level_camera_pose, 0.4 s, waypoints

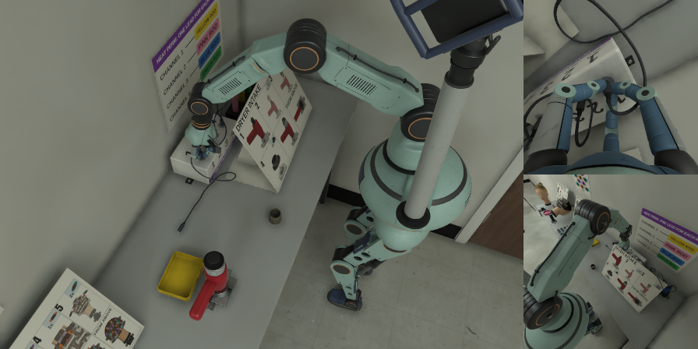R -200 1172 936, -13 99 0, -98 -13 -13, 5, tips 0 -16 145, 5 4 144, -6 6 145. Base. Camera 1276, 0 81 59, 100 0 0
R450793484487599500402487487005t500500500i500500500m500500500 B500500500

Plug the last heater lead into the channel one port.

R450793484487599500402487487027t500491502i516508503m484507502
